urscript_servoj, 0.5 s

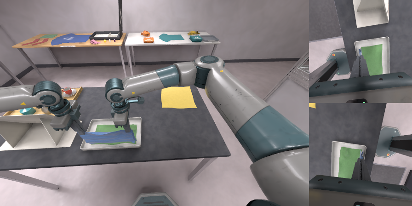R joints 89 1 -97 104 -92 84 13, 458 120 164, 0 0 -100, -100 -1 0, 2. L joints 101 67 -112 129 -94 78 -28, 455 352 164, 0 0 -100, 100 0 0, 2. Torso joints 805. Base. Camera 137 -1 682, 70 -4 -71, -5 -100 0
servoj([1.5617, 0.0201, -1.6857, 1.8213, -1.6114, 1.4581, 0.2246]) # right
rq_move(251) # right
servoj([1.7589, 1.1728, -1.9470, 2.2469, -1.6455, 1.3668, -0.4974]) # left
rq_move(251) # left
set_torso([0.805])
set_base([0.000, 0.000, 0.0000])

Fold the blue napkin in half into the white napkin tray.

servoj([1.5246, 0.0196, -1.7118, 1.7647, -1.6366, 1.4357, 0.1724]) # right
rq_move(248) # right
servoj([1.7052, 1.1404, -1.9583, 2.1854, -1.6750, 1.3260, -0.5191]) # left
rq_move(249) # left
